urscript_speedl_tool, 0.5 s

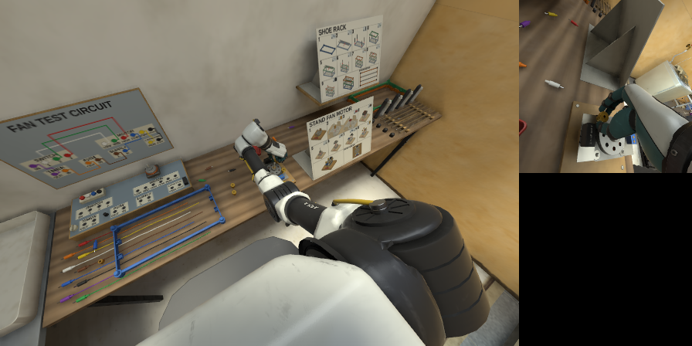R 81 660 544, 0 100 0, 99 0 12, 18, tips 15 30 125, 24 63 126, 6 63 125, -10 40 65, -21 39 59. Base. Head -29 55. Camera 1553, 0 82 57, 100 0 0

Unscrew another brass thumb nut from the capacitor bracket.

speedl(in_tool([-0.001, 0.002, 0.001, 0.01, 0.01, -1.80]), a=5)
rq_move(255)
set_thumb([0.004, 0.036, -0.013])
set_index([-0.002, -0.017, -0.008])
set_middle([-0.001, -0.018, -0.008])
set_ring([0.000, 0.000, -0.009])
set_little([0.002, 0.000, -0.007])
set_base([0.000, 0.000, 0.000])
set_head([0.00, 0.00])
